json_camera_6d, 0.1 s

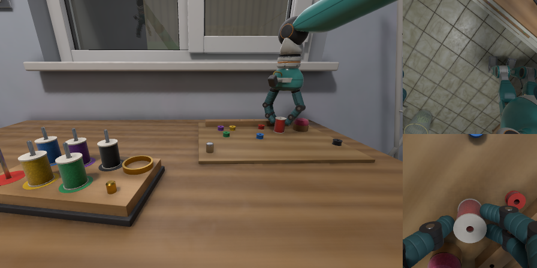R 243 -46 547, 1 94 34, -67 -25 70, 27, tips 0 -24 145, 12 18 147, -12 22 147. L -467 -242 -171, 0 94 34, 83 -19 53, 126, tips 0 75 145, 12 -74 147, -12 -74 147. Base. Head -34 20. Camera 194, 0 -94 -34
{"right": {"position": [0.243, -0.046, 0.547], "rotation": [-0.745, 0.238, -0.623, -0.667, -0.250, 0.702], "gripper": 0.027, "thumb": [0.000, -0.024, 0.145], "index": [0.012, 0.018, 0.147], "middle": [-0.012, 0.022, 0.147]}, "left": {"position": [-0.467, -0.242, -0.171], "rotation": [-0.559, -0.281, 0.780, 0.829, -0.190, 0.526], "gripper": 0.126, "thumb": [0.000, 0.075, 0.145], "index": [0.012, -0.074, 0.147], "middle": [-0.012, -0.074, 0.147]}, "base": [0.000, 0.000, 0.000], "head": [-0.593, 0.347]}

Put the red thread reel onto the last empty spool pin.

{"right": {"position": [0.244, -0.046, 0.547], "rotation": [-0.745, 0.238, -0.623, -0.667, -0.249, 0.702], "gripper": 0.010, "thumb": [0.000, -0.015, 0.143], "index": [0.012, 0.014, 0.145], "middle": [-0.012, 0.016, 0.145]}, "left": {"position": [-0.467, -0.242, -0.171], "rotation": [-0.559, -0.281, 0.780, 0.829, -0.190, 0.526], "gripper": 0.126, "thumb": [0.000, 0.075, 0.145], "index": [0.012, -0.074, 0.147], "middle": [-0.012, -0.074, 0.147]}, "base": [0.000, 0.000, 0.000], "head": [-0.591, 0.347]}
